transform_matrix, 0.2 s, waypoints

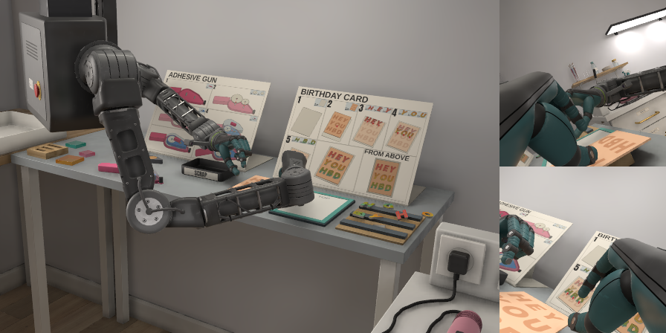R 496 -284 933, 29 72 -63, 44 49 76, 12, tips 15 28 124, 15 65 125, 7 44 74, -10 40 66. L 422 -167 931, -4 -77 -64, -18 63 -75, 12, tips 15 -28 124, 15 -66 126, 6 -44 74, -10 -40 66. Base. Camera -364 -1582 1435, 48 83 -30, 87 -49 3
right matrix: -0.850 0.437 0.293 0.496 0.498 0.489 0.717 -0.284 0.170 0.755 -0.633 0.933; gripper: 0.012; thumb: 0.015 0.028 0.124; index: 0.015 0.065 0.125; middle: 0.007 0.044 0.074; ring: -0.010 0.040 0.066
left matrix: -0.983 -0.183 -0.036 0.422 -0.090 0.635 -0.768 -0.167 0.163 -0.751 -0.640 0.931; gripper: 0.012; thumb: 0.015 -0.028 0.124; index: 0.015 -0.066 0.126; middle: 0.006 -0.044 0.074; ring: -0.010 -0.040 0.066
base: 0.000 0.000 0.000

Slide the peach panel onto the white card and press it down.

right matrix: -0.850 0.438 0.293 0.494 0.498 0.489 0.716 -0.283 0.170 0.755 -0.634 0.911; index: 0.014 0.066 0.125; middle: 0.006 0.044 0.074
left matrix: -0.980 -0.194 -0.032 0.423 -0.100 0.633 -0.768 -0.170 0.169 -0.750 -0.640 0.913; thumb: 0.015 -0.027 0.124; index: 0.015 -0.065 0.125; middle: 0.006 -0.044 0.075; ring: -0.010 -0.040 0.067
